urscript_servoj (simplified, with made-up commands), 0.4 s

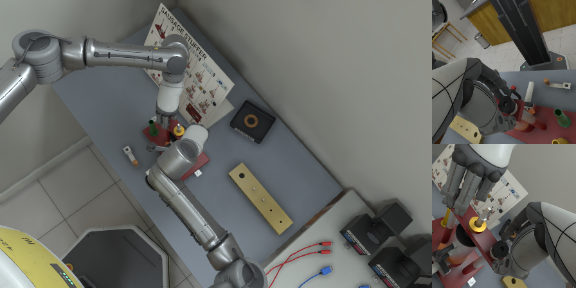R joints 43 26 -67 109 15 -81 69, 584 14 259, 0 1 -100, 97 25 0, 23, tips 14 23 134, 17 78 135, 7 47 75, -11 45 65. L joints 63 36 -66 74 109 -90 -103, 607 144 258, 0 -1 -100, 86 52 -1, 40, tips 14 -23 133, 26 -78 136, 7 -80 135, -11 -44 65. Torso joints 912. Base. Camera 324 -217 1340, 27 15 -95, 65 -76 7
right: servoj([0.7541, 0.4473, -1.1726, 1.8989, 0.2634, -1.4196, 1.2027])
right: rq_move(198)
right: set_thumb([0.014, 0.023, 0.134])
right: set_index([0.017, 0.078, 0.135])
right: set_middle([0.007, 0.047, 0.075])
right: set_ring([-0.011, 0.045, 0.065])
left: servoj([1.1036, 0.6282, -1.1497, 1.2976, 1.9103, -1.5790, -1.7921])
left: rq_move(156)
left: set_thumb([0.014, -0.023, 0.133])
left: set_index([0.026, -0.078, 0.136])
left: set_middle([0.007, -0.080, 0.135])
left: set_ring([-0.011, -0.044, 0.065])
set_torso([0.912])
set_base([0.000, 0.000, 0.0000])

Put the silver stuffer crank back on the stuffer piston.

right: servoj([0.7688, 0.4596, -1.1488, 1.9815, 0.2914, -1.4927, 1.1997])
right: rq_move(202)
right: set_thumb([0.014, 0.025, 0.134])
right: set_index([0.016, 0.077, 0.136])
right: set_middle([0.007, 0.047, 0.080])
right: set_ring([-0.011, 0.044, 0.071])
left: servoj([1.1008, 0.6951, -1.1207, 1.4047, 1.9357, -1.5522, -1.6832])
left: rq_move(161)
left: set_thumb([0.015, -0.023, 0.134])
left: set_middle([0.007, -0.078, 0.136])
left: set_ring([-0.011, -0.043, 0.071])
set_base([0.000, 0.000, -0.0001])
